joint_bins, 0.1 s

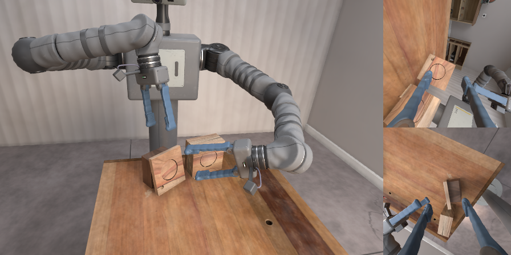R joints 99 26 -78 108 -124 112 -83, 487 -19 211, 19 16 -97, -75 -61 -24, 80. L joints 77 30 -81 55 -65 108 -31, 583 79 131, -39 -86 -34, -2 -36 93, 80. Camera 1138 -24 533, -88 13 -46, 13 99 5

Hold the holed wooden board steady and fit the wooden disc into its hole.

done
